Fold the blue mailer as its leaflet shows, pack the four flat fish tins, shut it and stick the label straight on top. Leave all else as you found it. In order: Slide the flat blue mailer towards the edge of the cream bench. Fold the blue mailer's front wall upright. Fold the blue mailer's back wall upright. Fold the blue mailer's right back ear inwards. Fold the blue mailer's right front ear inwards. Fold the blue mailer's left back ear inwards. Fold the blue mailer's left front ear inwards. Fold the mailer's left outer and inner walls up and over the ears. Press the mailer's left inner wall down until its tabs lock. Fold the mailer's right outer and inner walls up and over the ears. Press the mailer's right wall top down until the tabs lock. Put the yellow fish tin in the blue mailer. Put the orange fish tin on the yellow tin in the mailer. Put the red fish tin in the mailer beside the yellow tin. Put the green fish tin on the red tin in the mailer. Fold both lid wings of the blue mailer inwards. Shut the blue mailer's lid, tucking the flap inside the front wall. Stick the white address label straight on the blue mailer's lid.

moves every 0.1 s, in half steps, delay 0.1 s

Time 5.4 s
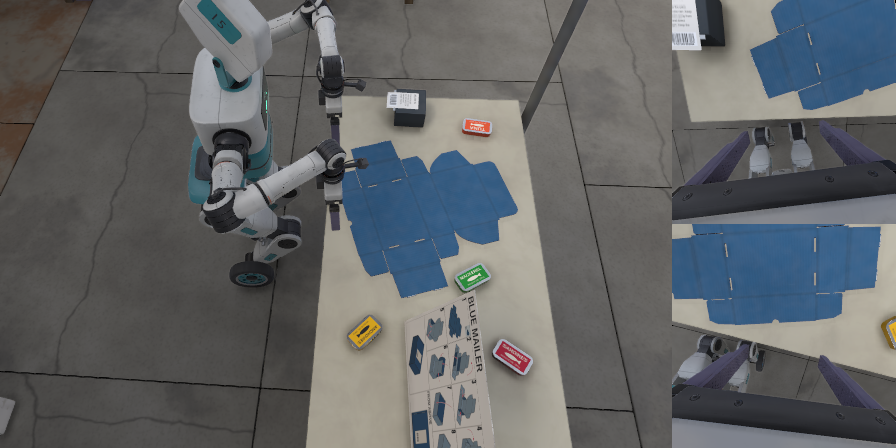C561 R492815433500600500505500400128e427752394 L492813507500600500505500400128e479757580

hold
R500496500 L500496500
R500482500e500482500 L500482500e500482500
R500466500e500464500 L500466500e500464500
R500454500e500456500 L500454500e500456500
R500448500e500454502 L500448500e498456498
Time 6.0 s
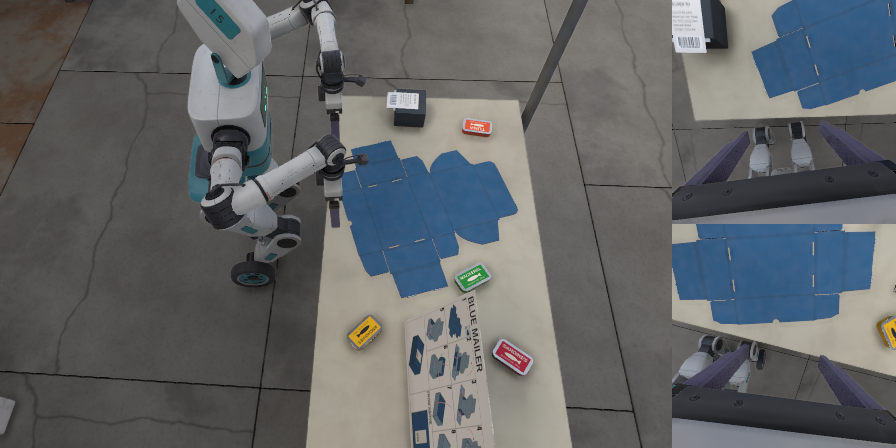C561 R492808433500600500505500400128e427745394 L492806507500600500505500400128e479750580

R500452500e500456502 L500452500e498456500
R500460500e500460500 L500460500e500460500
R500462500e500462500 L500462500e500462500
R500464500e500462500 L500464500e500462500
R500468500e500464498 L500470500e502464502
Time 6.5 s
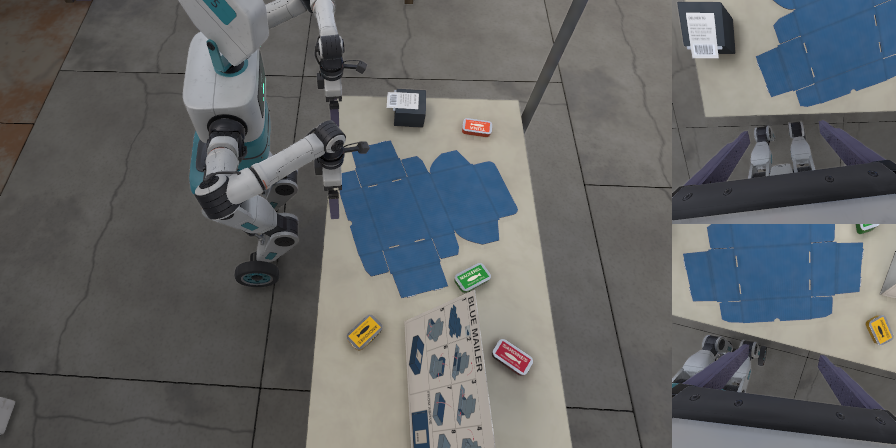C561 R492796433500600500505500400128e427734394 L492794507500600500505500400128e479739580

R500482500e502472496 L500482500e504474502
hold
hold
hold
hold
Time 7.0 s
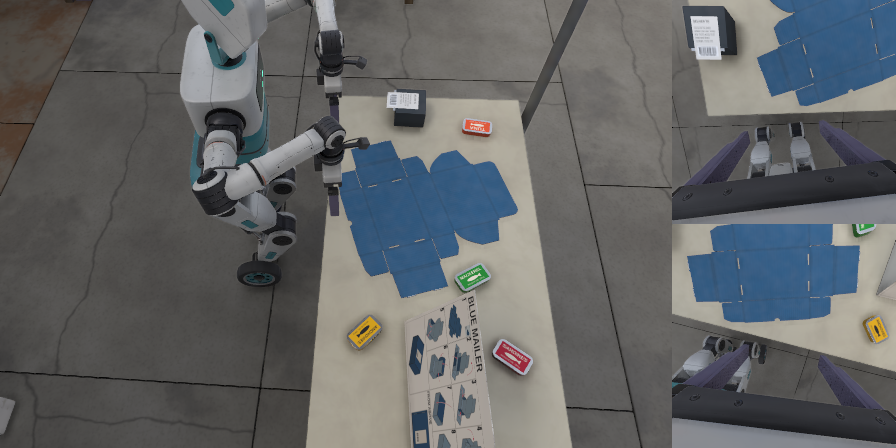C561 R492794433500600500505500400128e427730394 L492792507500600500505500400128e479735580

hold
R500498500 B500500502
B501500508
B503500516
B504500525
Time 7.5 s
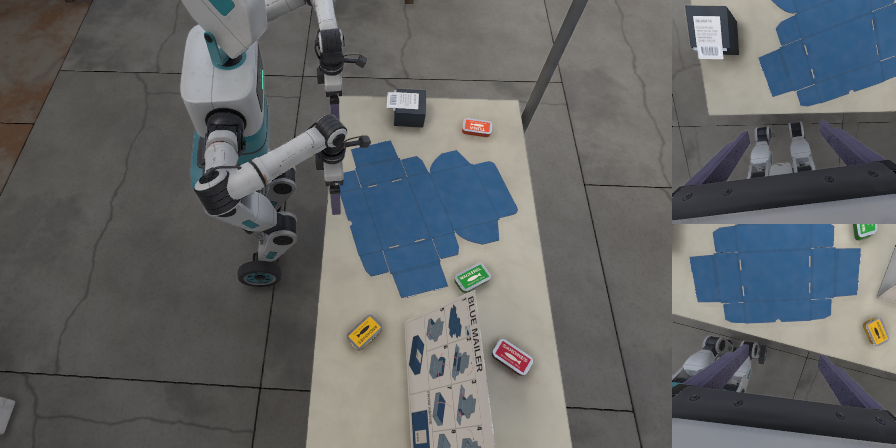C561 R494793435500600500508500400128e431730395 L493792509500600500507500400128e478735582

R502500502 B506500533
L500500502 B507500540
B508500547
B509501554
B510501560
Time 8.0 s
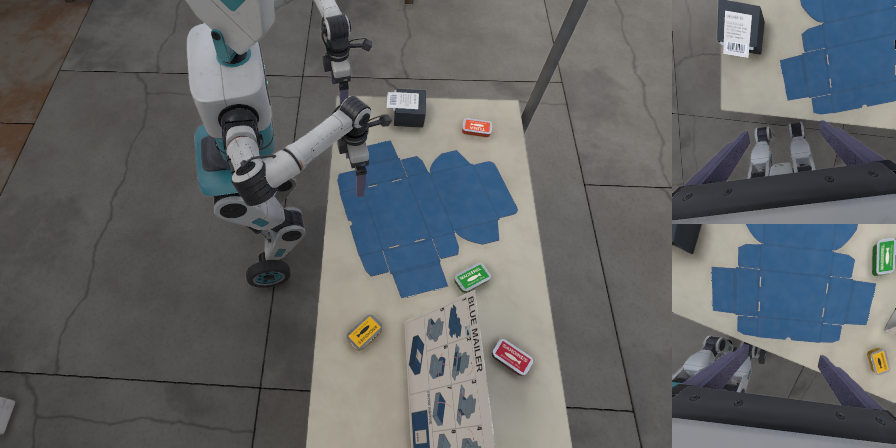C561 R511793452500600500524500403128e456730402 L497792526500600500524500403128e471735595

R502500502 B510501566
B511501570
B512501573
B513501576
B513501579
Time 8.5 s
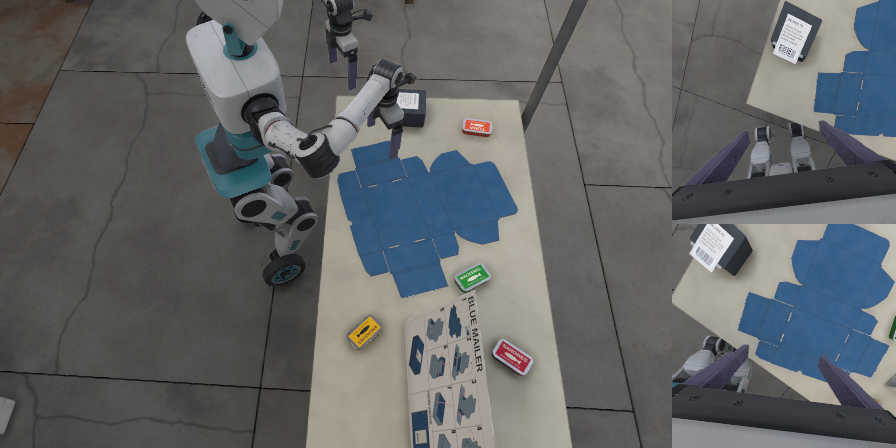C561 R532793487500600500550500413128e492730424 L498792554500600500550500413128e454735613

B513501580
L498498502 B513501580
B513501579
L500500500 B512501577
B512501574
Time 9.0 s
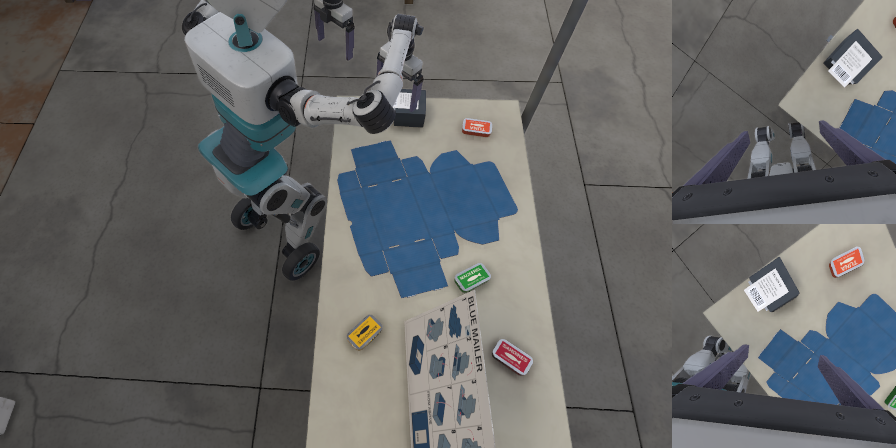C561 R543793531500600500574500433128e524730458 L490792584500600500574500432128e430735627

B512500571
B511500568
B510501563
B509501556
B508500550
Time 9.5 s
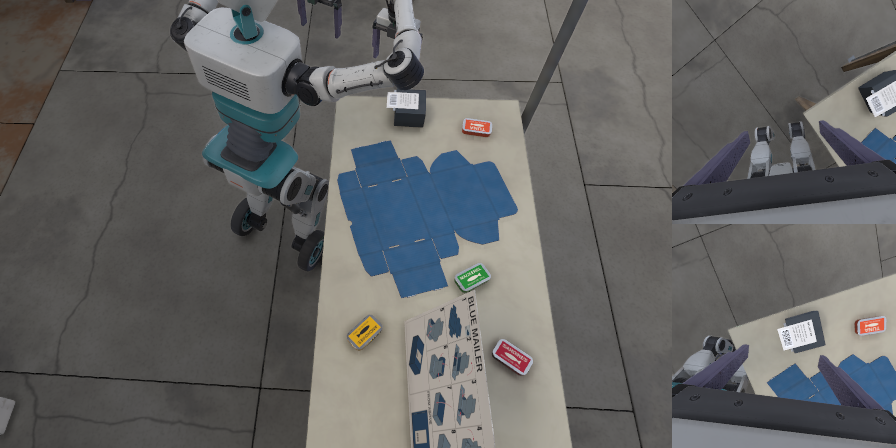C561 R541793568500600500589500454128e542730493 L477792606500600500588500453128e408735632

B507500543
R500500498 B506500536
L500500498 B505500528
R500500498 B503500520
B502500512
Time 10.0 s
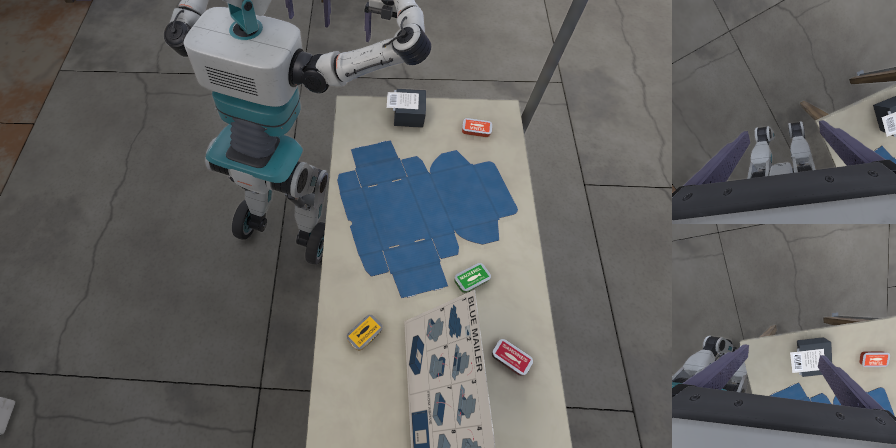C561 R537793586500600500594500466128e547730511 L468792615500600500594500465128e396735632

R502500498 B499500504
L502500500 B492500500
B481500500
R498498496 B469500501
B459500502
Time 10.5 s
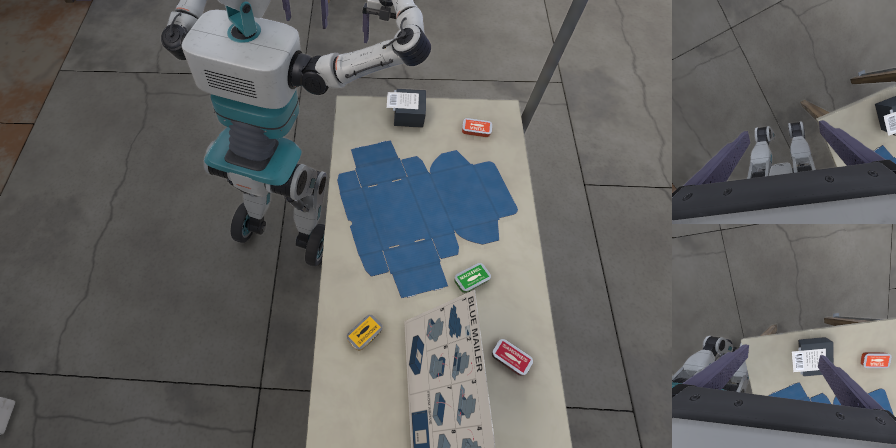C561 R534793580500600500594500466128e545730505 L466792609500600500594500466128e393735625

B451500502
B444500502
B439500503
B437500503
B438500502
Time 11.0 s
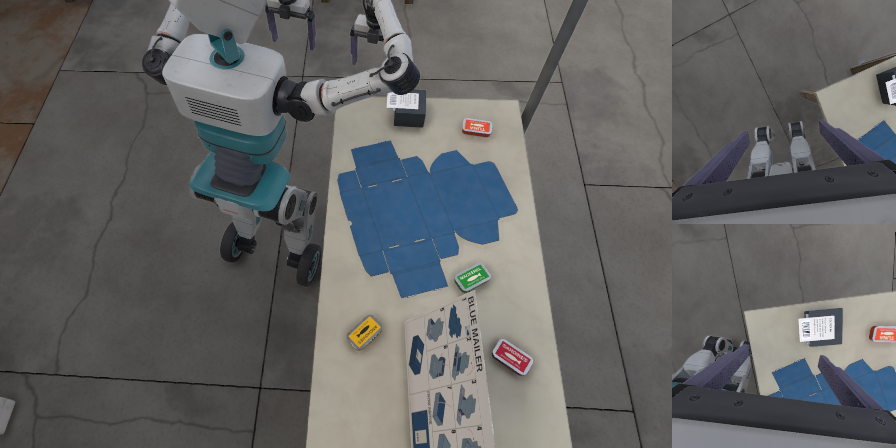C561 R523793551500600500595500467128e535730477 L454792579500600500594500467128e381735595

B440500502
B444500502
B450500502
B459500502
L500500502 B469500502
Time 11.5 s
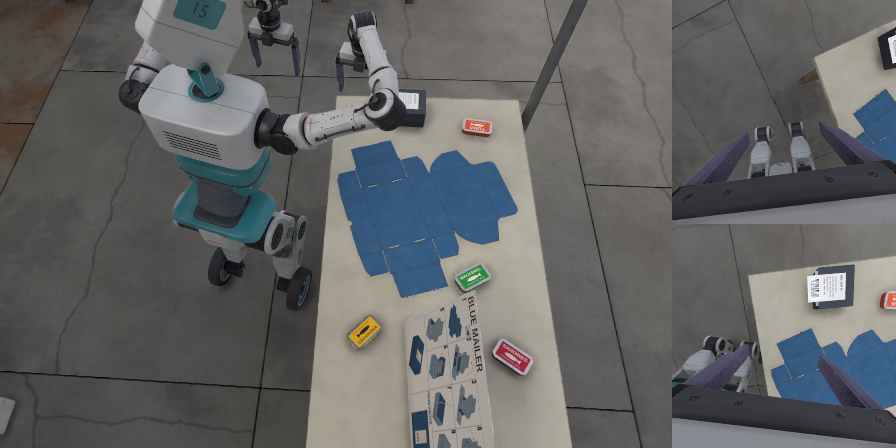C561 R513793523500600500595500468128e525730449 L443791551500600500595500468128e371735567

B480500501
B491500500
B499500497
B501500491
B500500484
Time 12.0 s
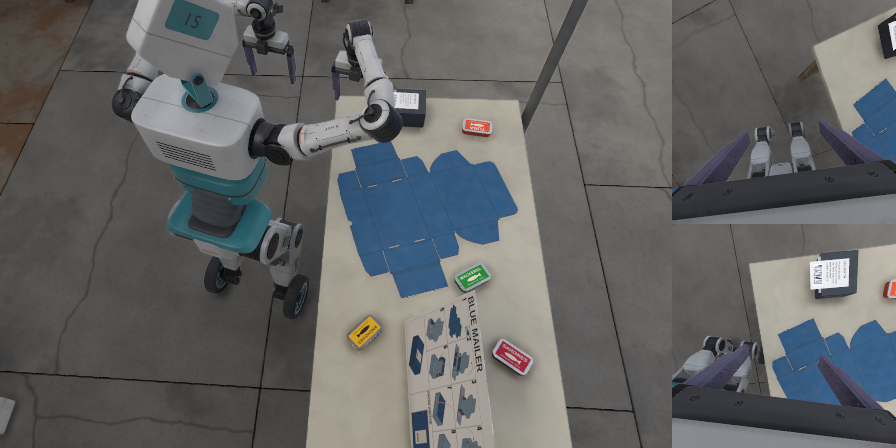C561 R512793518500600500594500467128e523730443 L443792546500600500594500467128e370735562

B500500476
B500500469
R502500500 B499500462
L502500500 B499500456
R500500496 B500500450
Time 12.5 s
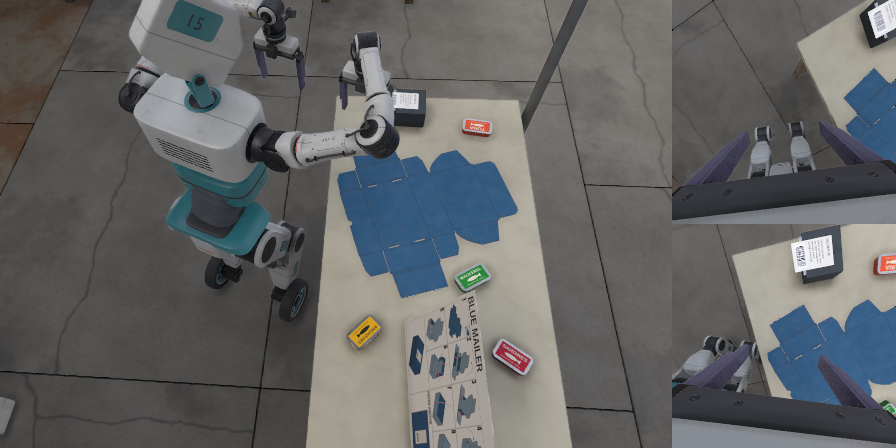C561 R517793502500600500589500455128e519730427 L453791539500600500589500455128e383735564

B500500444
B500500439
L500500498 B500500435
B500500431
B500500427
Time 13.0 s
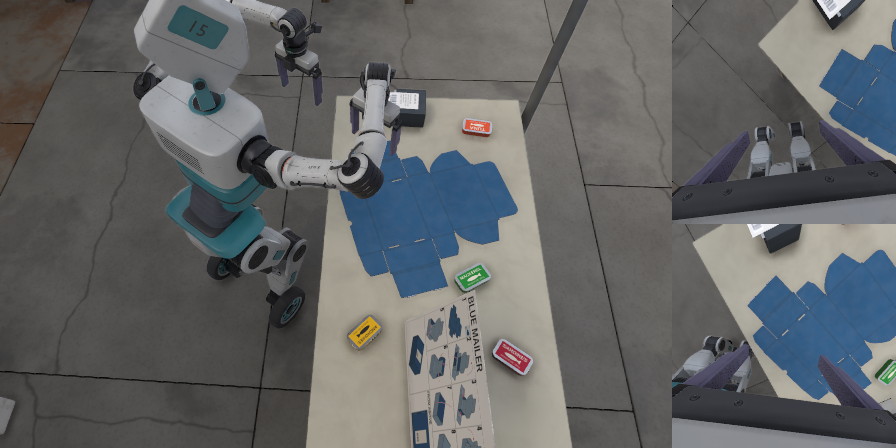C561 R523793471500600500576500435128e506731398 L469792523500600500576500435128e407735564

B500500424
R500500498 B500500422
B500500420
B500500419
B500500419
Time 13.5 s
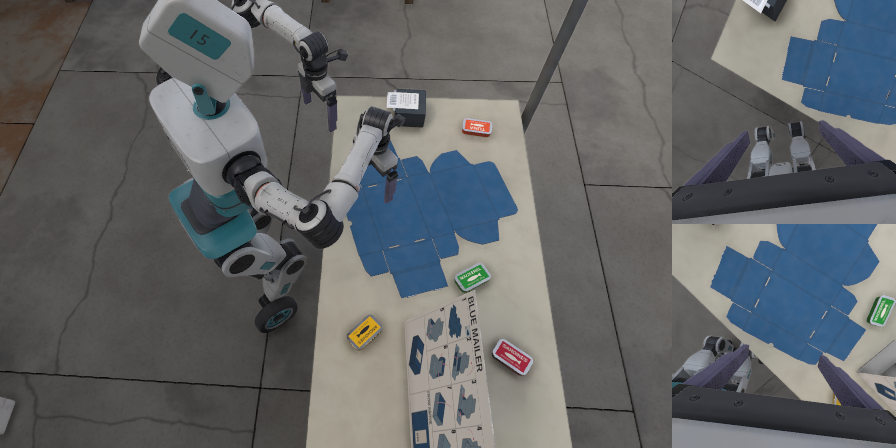C561 R518793432500600500553500415128e480731367 L483792498500600500552500415128e437735556

B500500420
B500500421
B500500422
B500500424
B500500428
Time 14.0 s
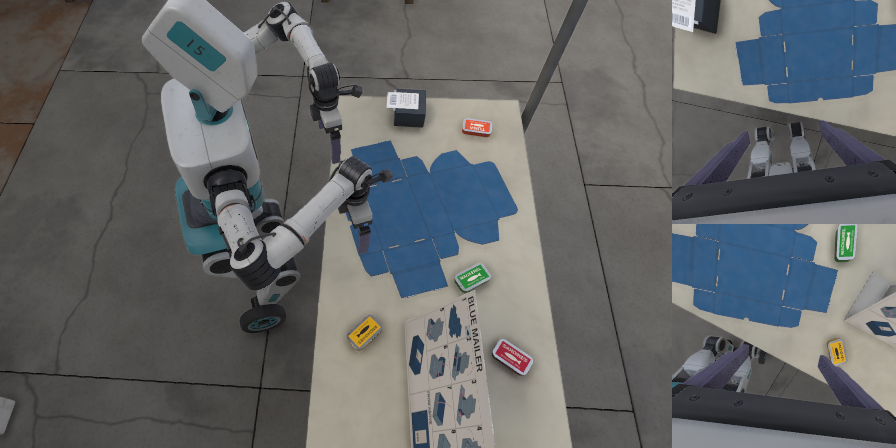C561 R503793396500600500524500403128e447731346 L489792470500600500524500403128e463735539

B500500432
L500500500 B500500436
B500500441
B500500446
B500500452
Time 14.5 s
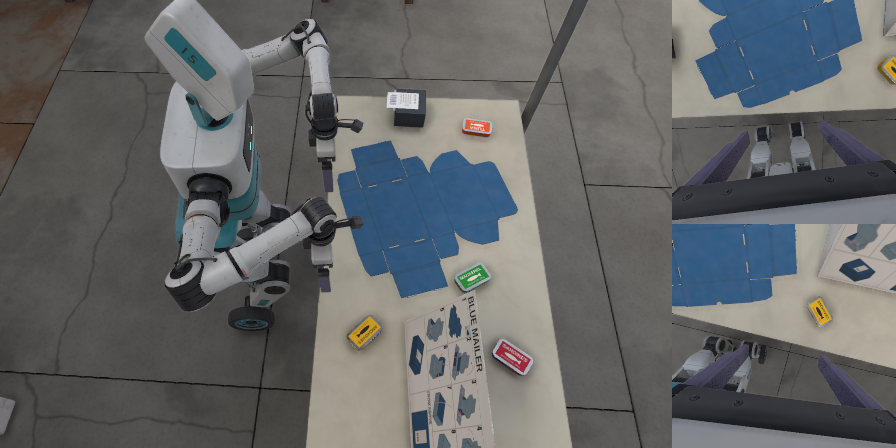C561 R483793373500600500500500400128e416731337 L487792447500600500500500400128e479735521

R502500502 B500500458
B500500464
B500500471
L500500502 B500500478
B500500486
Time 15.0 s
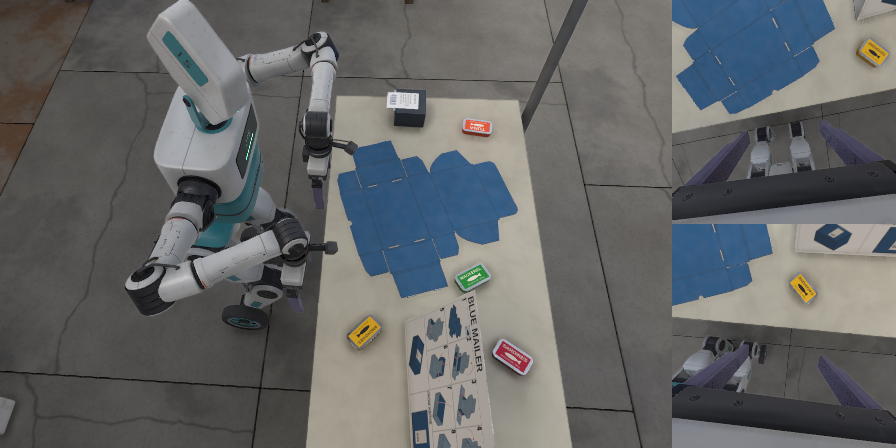C561 R470793362500600500487500401128e400731336 L484792436500600500486500401128e485735510

R502500502 L502500502 B500500493
hold
hold
hold
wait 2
L496502496496500504500
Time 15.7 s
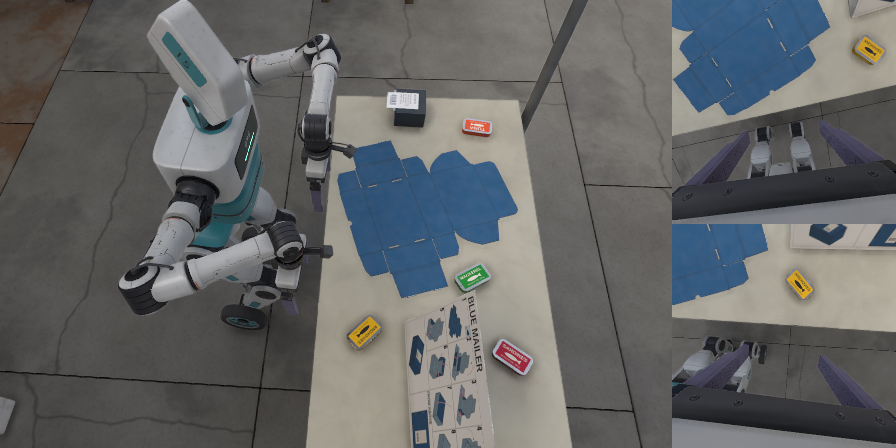C561 R469793362500600500486500401128e399730336 L484792435500600500485500401128e486735509

L488504492492498510500
L482506488488496516500
L474506482482494524500
L468504476476492530500e518532530
L466498472472490536500e518536536
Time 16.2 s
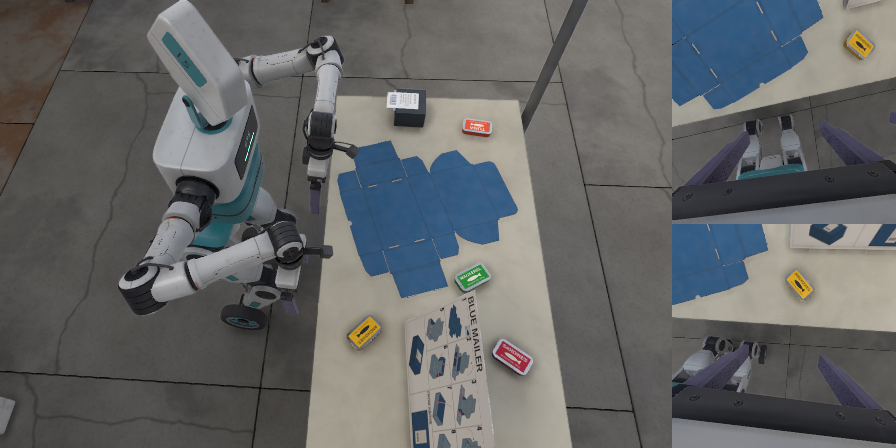C561 R469793362500600500486500401128e399730336 L479793431485598488490486401128e489742514

L462488470467486542500e519550542
L464478468465482546500e519562546
L472466468461476551500e515566554
L482452470459472557500e509570564
L500438474459468561500e503576568
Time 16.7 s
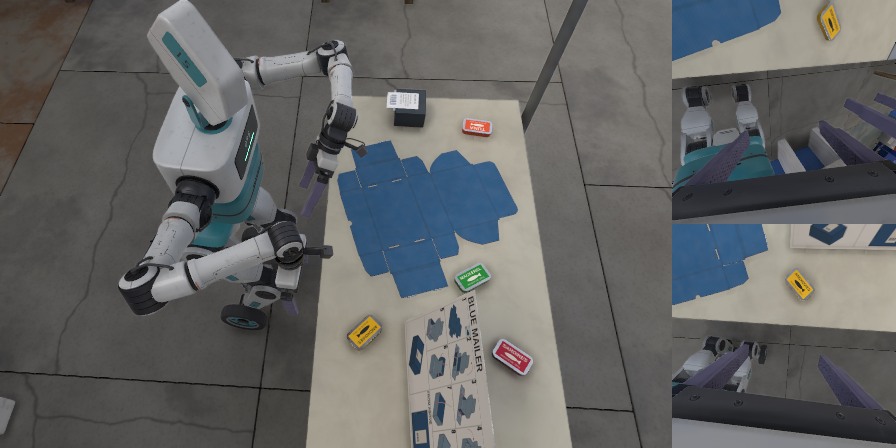C561 R469794362500600500486500401128e398731336 L470787422452574452520456412128e494758529

L522428482459462565500
L548424495459456569500
L576428511461452571500e475586582
L604436529465448574500e463578586
L629454548469442576500e451580585
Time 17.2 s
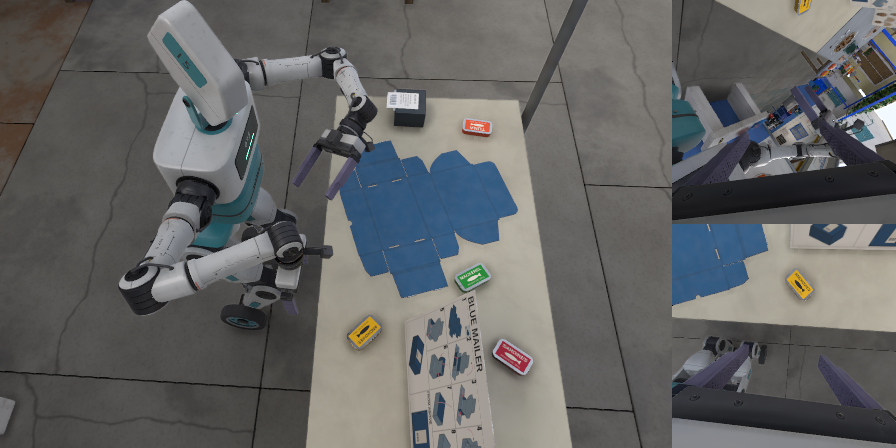C561 R469793362500600500486500401128e399730336 L483767421452513413579463451128e489781550

L649478570471440578500e441574585
L663508592475438580500e431564583
L667540612481436580500e423550581
L664544616481438580500e435528565
L665528608477442582500e461508539
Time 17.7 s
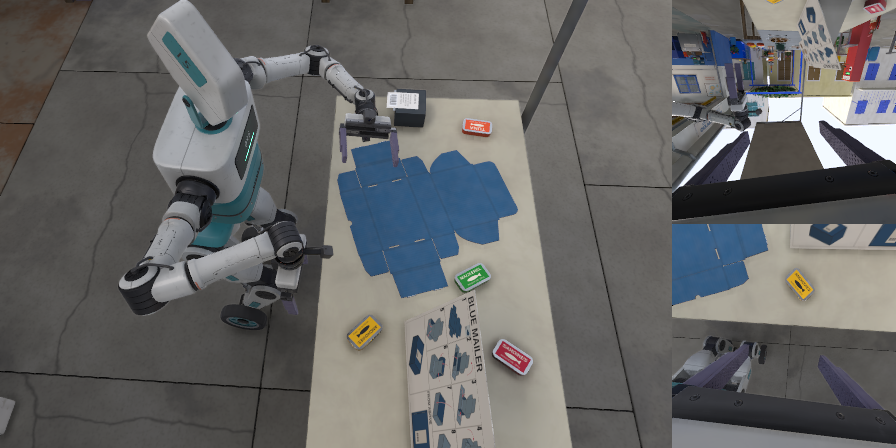C561 R469793362500600500486500401128e399730336 L526768445517478404595531510128e471795572

L659526602473446584500
L645542608471448584500
L623566614473448584500e488494514
L599580611475452582500e492490512
L573576591473458580500e502492502
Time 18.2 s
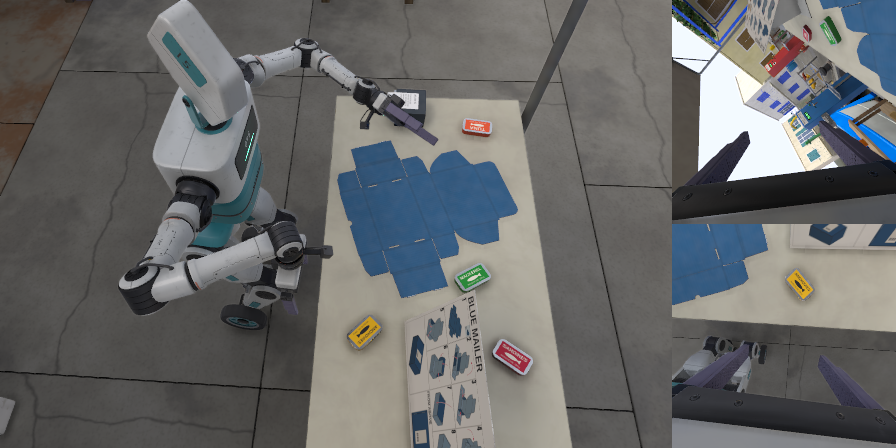C561 R469793362500600500486500401128e399730336 L566782476573497432530591528128e466793578

L553564569471462576500e514484494
L529560548471466572500
L509560542475468568500
L491562540481472564500
L477562542487476560500
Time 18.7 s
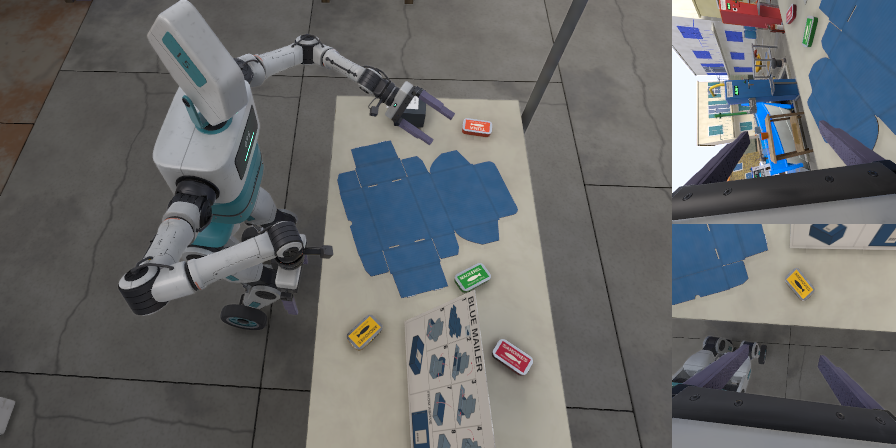C561 R469793362500600500486500401128e399730336 L575800493580539455456590502128e470789576

L466558538489480554500
L460550533491482548500
L458542525493484542500
L460530519496488536500
L462524515496490532500
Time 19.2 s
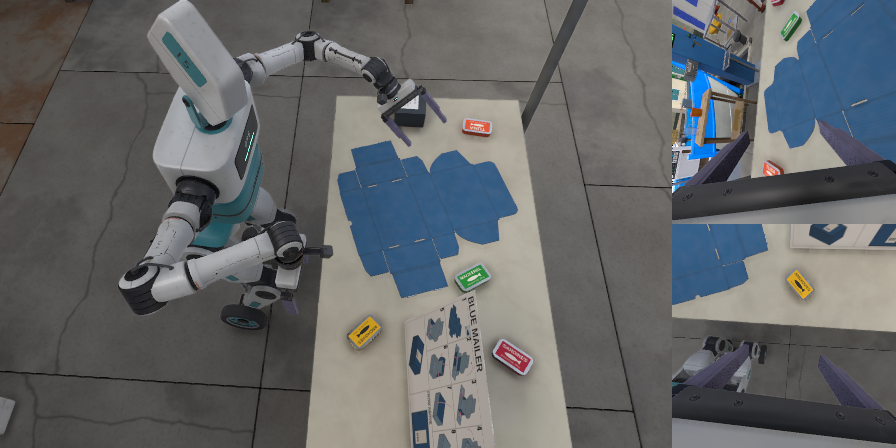C561 R469793362500600500486500401128e399730336 L565814502561570462421560483128e470786577

L466518512498492526500
L474512508498496520500
L482508506498498514500
L490504504500498506500
hold
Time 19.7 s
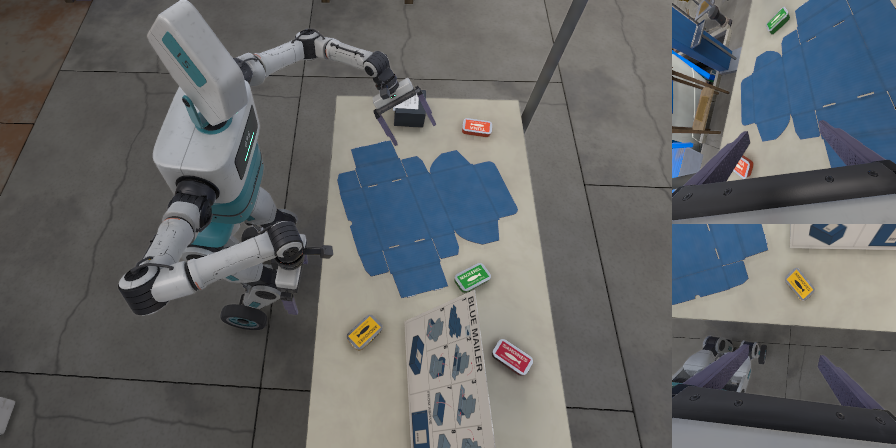C561 R469793362500600500486500401128e399730336 L557818505548580463412542478128e470785577

hold
hold
hold
R504502506504504498500
R510504514512510494500e492510494
R514506520520518490500e486516492
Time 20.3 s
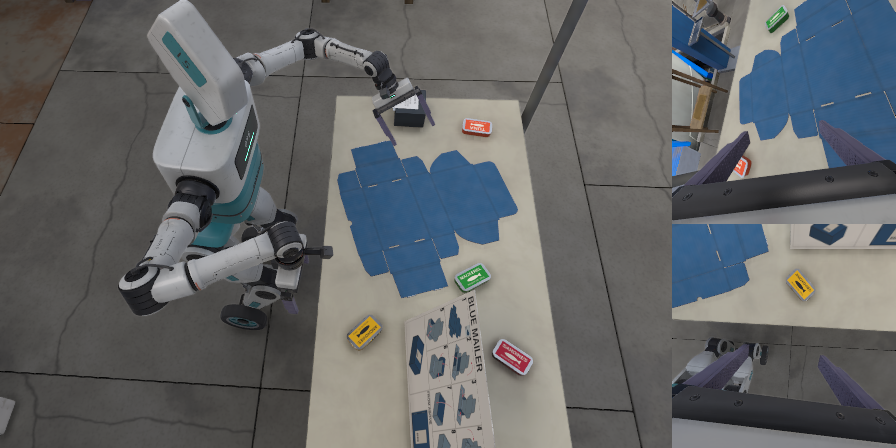C561 R470794363502600504482505402128e398731336 L557818505548580464412543477128e470785577

R522506528528524488500e482522490
R529502538536530486500e480528488
R539496545544536485500e478538484
R549488551552542485500e478546482
R559476555562548485500e478554482
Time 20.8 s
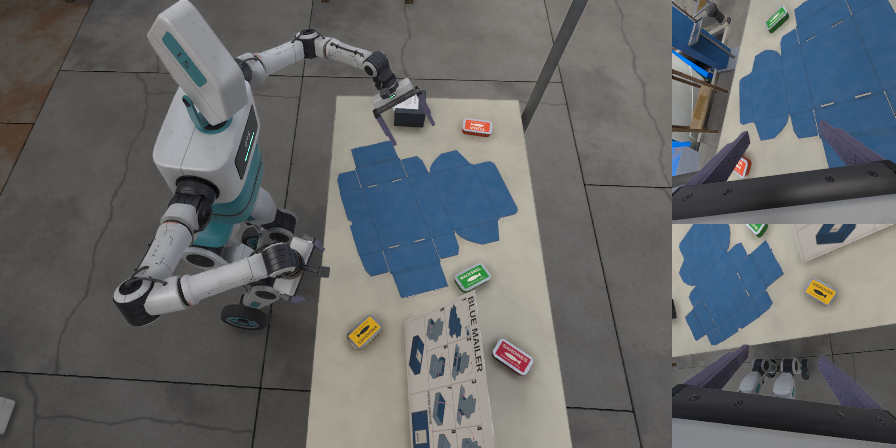C561 R480793374522590537456543421128e392740332 L557818505548580464412543477128e470785577

R569462555570552487500e480562482
R577448549578554491500e488570482
R583434539586554497500e498572484
R590424529594554503500e506576486
R594420515602552509500e514580486
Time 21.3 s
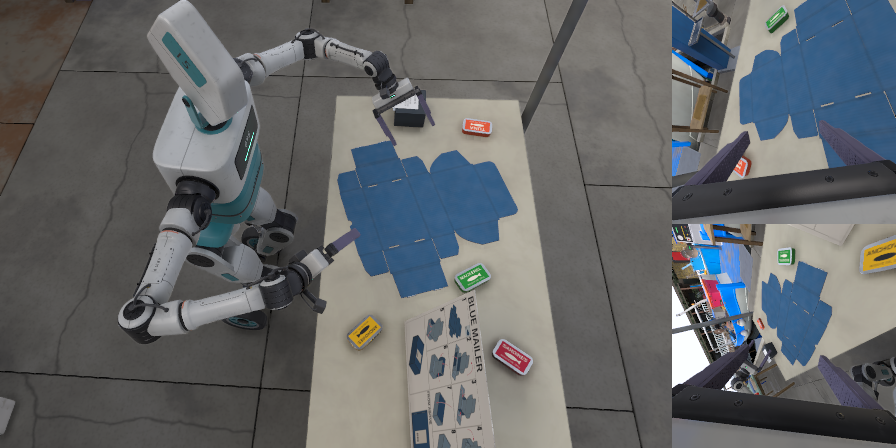C561 R502778386556543571437577503128e390759327 L557818505548580464412543477128e470785577

R598420501606548515500
R600430491608544523500e540574497
R602450485610538531500e548566501
R602472487610532537500e564560507
R602498495605526545500e572552511
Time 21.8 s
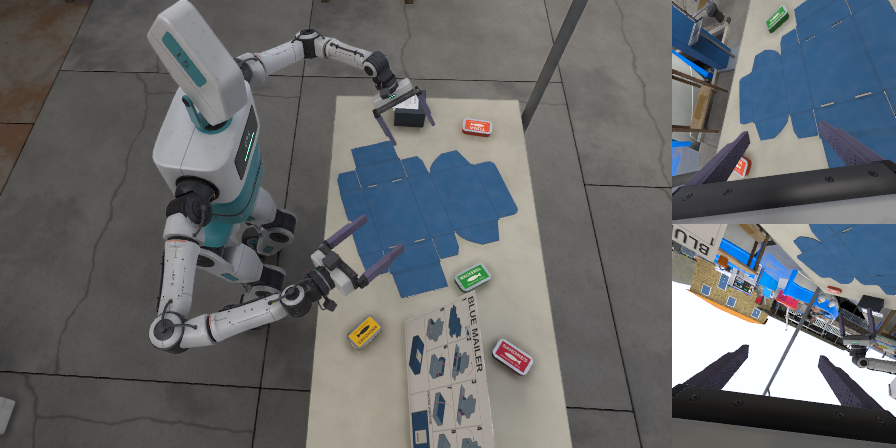C561 R529762384581489558443509582128e403779327 L557818505548580464412543477128e470785577

R598524509599520551500
R592546529591518553500
R581566547581516557500
R567582563571514559500
R551592573559514561500e582496531
